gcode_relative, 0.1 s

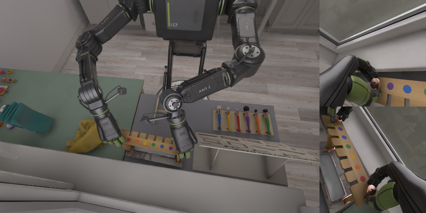R 634 -191 212, 0 0 -100, 82 57 0, 23, tips 15 28 125, 24 65 125, 7 65 126, -10 40 66, -21 39 60. L 640 60 212, 1 0 -100, -83 -56 -1, 24, tips 15 -26 124, 24 -66 125, 6 -64 125, -10 -40 66, -22 -39 59. Base. Camera 819 71 871, -46 -17 -87, -20 98 -8

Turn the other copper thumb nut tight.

T1 G91 G1 X0.0 Y0.0 Z0.0 A0.0 B0.0 C0.0 S21.0
T1 M100 (index) 0.0 -1.6 0.0
T1 M100 (middle) 0.0 2.0 -0.2
T2 G91 G1 X0.0 Y0.0 Z0.0 A0.0 B0.0 C0.0 S19.6
T2 M100 (thumb) 0.0 2.2 0.0
T2 M100 (index) 0.0 1.0 0.0
T2 M100 (middle) 0.0 1.7 0.1
